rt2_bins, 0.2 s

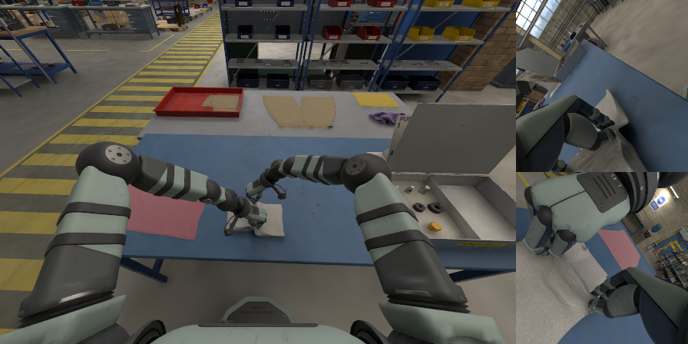R 530 16 48, 1 0 -100, -9 100 0, 0, tips 14 32 105, 20 44 106, 4 41 105, -8 36 47. L 417 2 46, 0 1 -100, -9 100 1, 0, tips 11 -28 105, 20 -40 105, 4 -41 106, -8 -35 48. Base. Head 0 49. Camera 134 0 684, 66 0 -75, 0 -100 0

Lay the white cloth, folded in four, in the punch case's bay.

0 128 128 144 128 128 128 255 128 128 128 128 128 128 128 128 128 128 128 128 128 128 144 128 128 128 254 128 128 128 128 128 128 128 128 128 128 127 127 128 128 128 128 128
